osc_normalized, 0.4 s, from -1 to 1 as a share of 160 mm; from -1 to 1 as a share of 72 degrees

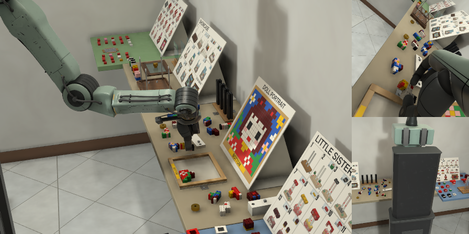R 613 -63 50, 12 2 -99, 9 100 3, 14, tips 23 33 129, 23 77 131, 8 54 76, -14 51 67. Base. Camera 364 -1698 940, 12 90 -43, 99 -15 -5

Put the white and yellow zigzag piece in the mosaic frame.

[-0.035, -0.497, 0.012, 0.002, 0.001, 0.109, 1.00, 0.000, 0.000, 0.000, 0.000, 0.000, 0.000, 0.000, 0.000, 0.000, 0.000, 0.000, 0.000, 0.000, 0.000, 0.000]
